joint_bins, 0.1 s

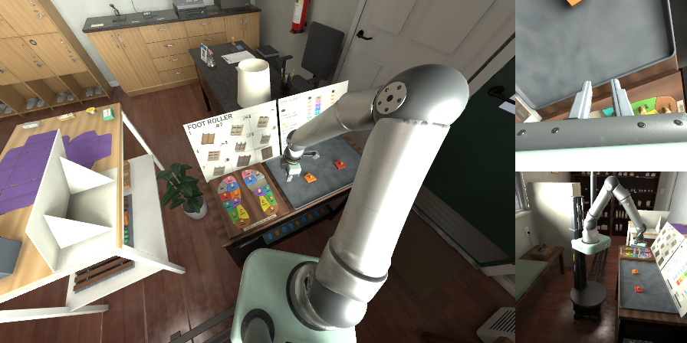R joints 11 32 29 120 -25 34 109, 463 101 88, 0 1 -100, -96 -28 0, 25. Torso joints 492. Base. Head 10 54. Camera 4 162 733, 58 10 -81, 17 -99 0

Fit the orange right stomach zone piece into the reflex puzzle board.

138 131 128 122 127 131 121 58 128 128 128 128 128 128
